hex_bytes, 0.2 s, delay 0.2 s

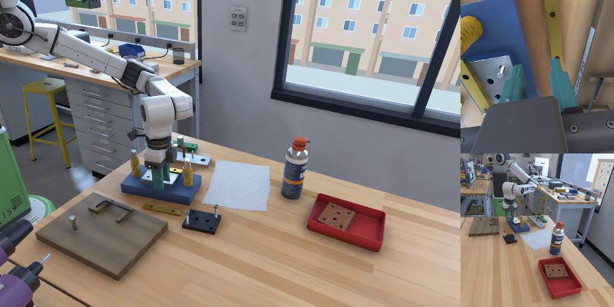R -180 578 793, -1 100 0, -24 0 -97, 31. Base. Camera 667, 2 51 86, 100 -4 0

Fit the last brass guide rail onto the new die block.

81A837846800800800AAE800800800
